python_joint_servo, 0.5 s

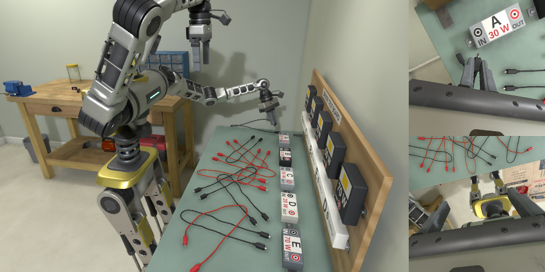R joints 148 5 -96 83 -32 98 -102, 276 45 1319, 0 0 -100, 0 -100 0, 110. L joints 42 47 -9 56 -123 85 -57, 542 512 933, 36 -17 -92, -60 -79 -10, 12. Torso joints 465. Base. Camera 491 -785 1474, -22 87 -44, 97 24 -3
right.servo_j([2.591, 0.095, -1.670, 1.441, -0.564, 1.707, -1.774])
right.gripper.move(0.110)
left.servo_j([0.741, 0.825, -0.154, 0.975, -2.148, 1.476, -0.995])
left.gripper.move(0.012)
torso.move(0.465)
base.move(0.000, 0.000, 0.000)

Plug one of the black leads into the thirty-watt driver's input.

left.servo_j([0.958, 0.815, -0.351, 0.882, -2.216, 1.623, -1.290])
left.gripper.move(0.000)
